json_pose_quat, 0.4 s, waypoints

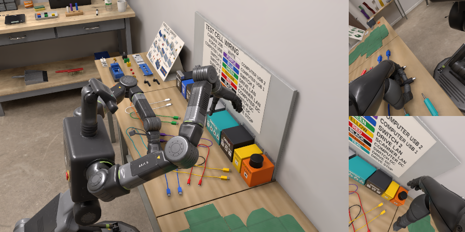R 593 -119 374, 0 0 -100, 100 0 0, 96, tips 15 -12 123, 21 106 124, 4 106 125, -13 107 122, -28 104 102. L 310 27 -5, -10 1 -99, 10 100 0, 0, tips 18 -36 106, 18 -58 108, 6 -43 74, -10 -40 65, -21 -39 59. Base. Camera -4 -1108 1183, 29 75 -59, 93 -36 0
{"right": {"position": [0.593, -0.119, 0.374], "rotation": [0.001, -0.707, -0.707, 0.001], "gripper": 0.096, "thumb": [0.015, -0.012, 0.123], "index": [0.021, 0.106, 0.124], "middle": [0.004, 0.106, 0.125], "ring": [-0.013, 0.107, 0.122], "little": [-0.028, 0.104, 0.102]}, "left": {"position": [0.310, 0.027, -0.005], "rotation": [0.050, -0.049, -0.998, -0.002], "gripper": 0.000, "thumb": [0.018, -0.036, 0.106], "index": [0.018, -0.058, 0.108], "middle": [0.006, -0.043, 0.074], "ring": [-0.010, -0.040, 0.065], "little": [-0.021, -0.039, 0.059]}, "base": [0.000, 0.000, 0.000]}

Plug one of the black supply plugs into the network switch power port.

{"left": {"position": [0.310, 0.028, 0.001], "rotation": [0.050, -0.049, -0.998, -0.003], "thumb": [0.021, -0.055, 0.093], "index": [0.023, -0.037, 0.094], "middle": [0.006, -0.043, 0.069], "ring": [-0.010, -0.040, 0.061], "little": [-0.021, -0.040, 0.055]}}
